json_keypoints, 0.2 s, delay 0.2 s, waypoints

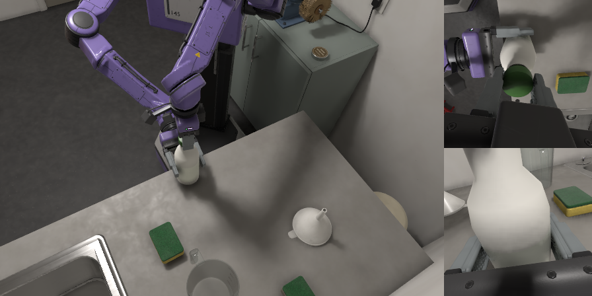R 620 146 82, 75 64 -17, 65 -76 0, 73. L 607 135 210, 0 0 -100, 87 50 0, 40. Camera 1096 318 978, -53 -9 -84, -26 96 6
{"right": {"points": [530.1, 69.4, 102.7, 590.3, 181.3, 82.2, 650.3, 110.3, 81.8]}, "left": {"points": [606.5, 135.2, 330.2, 632.8, 150.0, 210.2, 580.5, 120.2, 210.2]}}

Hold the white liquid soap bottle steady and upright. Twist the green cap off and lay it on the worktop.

{"right": {"points": [529.4, 68.9, 102.8, 593.0, 176.8, 81.9, 646.4, 113.4, 81.5]}, "left": {"points": [605.0, 141.1, 328.2, 614.3, 145.3, 208.2, 595.8, 136.5, 208.2]}}
